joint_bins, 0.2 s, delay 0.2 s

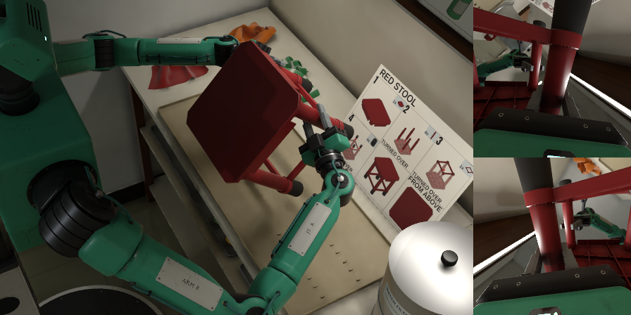R joints 42 32 -38 84 -35 45 49, 698 -95 311, 25 94 24, -64 35 -69, 37. L joints 51 37 -54 83 -15 43 36, 699 87 311, 22 -94 25, 65 34 68, 37. Torso joints 678. Base. Camera -1 -1039 1378, 32 61 -73, 89 -46 0

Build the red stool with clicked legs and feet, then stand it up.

132 130 116 122 130 121 152 62 134 128 116 120 131 126 151 3 128 128 128 128
